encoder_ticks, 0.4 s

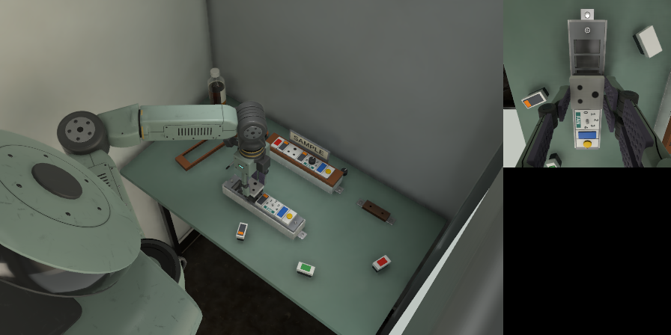R joints -75 107 89 118 75 83 -134, 638 106 95, 0 0 -100, 100 3 0, 41. Torso joints 605. Base. Camera 94 -374 1130, 45 40 -80, 65 -76 -1
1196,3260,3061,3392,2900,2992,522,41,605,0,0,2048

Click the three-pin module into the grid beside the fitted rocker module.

1202,3247,3088,3396,2924,2974,510,30,605,0,0,2048
